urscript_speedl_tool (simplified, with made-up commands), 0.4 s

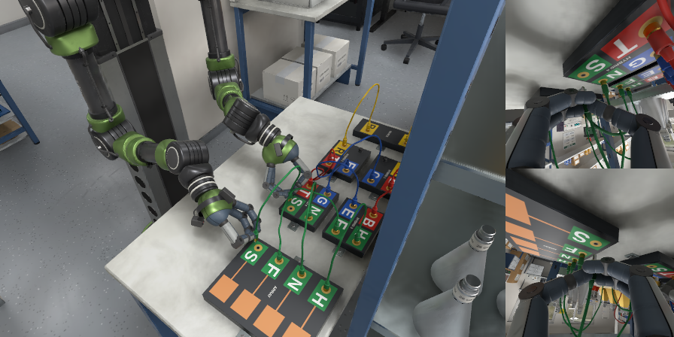R -38 622 437, 68 69 -26, 12 24 96, 0, tips 0 -5 128, 12 0 127, -12 13 131. L 52 622 553, 20 68 -71, 97 -24 5, 0, tips 0 5 128, 12 -1 128, -12 -13 131. Base. Camera 689, -5 69 73, 100 7 0

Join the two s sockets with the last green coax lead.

right: speedl(in_tool([-0.001, 0.000, 0.003, 0.00, -0.03, 0.00]), a=5)
right: rq_move(254)
right: set_thumb([0.000, -0.025, 0.021])
right: set_index([0.000, 0.019, 0.012])
right: set_middle([0.000, 0.016, 0.015])
left: speedl(in_tool([0.000, 0.001, 0.002, -0.01, -0.01, -0.03]), a=5)
left: rq_move(255)
left: set_thumb([0.000, 0.000, 0.000])
left: set_index([0.000, 0.000, 0.000])
left: set_middle([0.000, 0.000, 0.000])
set_base([0.000, 0.000, 0.000])
